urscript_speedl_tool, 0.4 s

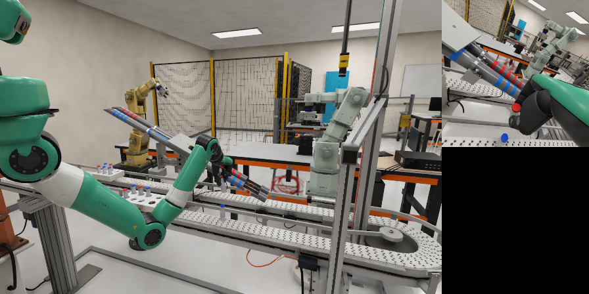R -3 418 1003, -5 98 18, 65 -11 75, 5, tips 21 40 153, 24 76 154, 9 55 79. Camera 1560, 0 24 97, 100 2 0

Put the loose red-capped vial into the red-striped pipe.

speedl(in_tool([-0.127, 0.165, -0.078, 0.11, -0.33, -0.57]), a=5)
rq_move(255)
set_thumb([0.000, 0.000, 0.000])
set_index([0.000, 0.000, 0.000])
set_middle([0.000, 0.000, 0.000])
